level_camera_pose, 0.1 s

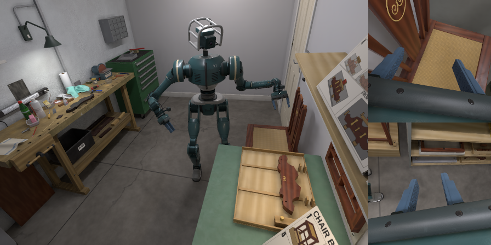R -170 816 1187, 52 75 -41, -21 -35 -91, 41. L 677 822 1386, 4 69 -72, -98 18 12, 88. Base. Camera 1713, -6 54 84, 99 10 0
R457704547552575459479465409041 L669705596504569428402518512088 B500500500

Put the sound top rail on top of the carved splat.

R457704547552575460479465409041 B524488493
